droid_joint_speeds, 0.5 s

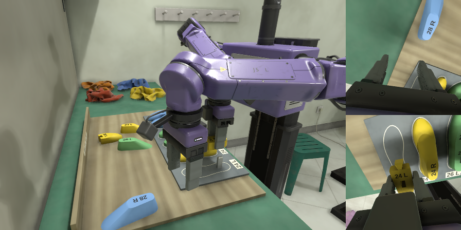R joints 119 -17 66 72 -27 -85 113, 414 171 931, 0 0 -100, -23 -97 0, 41. L joints 104 43 78 74 -44 -110 -114, 600 283 957, 0 0 -100, 1 -100 0, 64. Torso joints 696. Base. Camera 801 599 1249, -45 -81 -38, -88 48 1

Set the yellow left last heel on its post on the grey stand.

[0.00, -0.02, 0.00, -0.02, 0.01, -0.01, 0.00, 0.67, 0.00, 0.00, 0.00, 0.00, 0.00, 0.01, -0.01, 0.32, 0.000, 0.000, 0.000, 0.085]
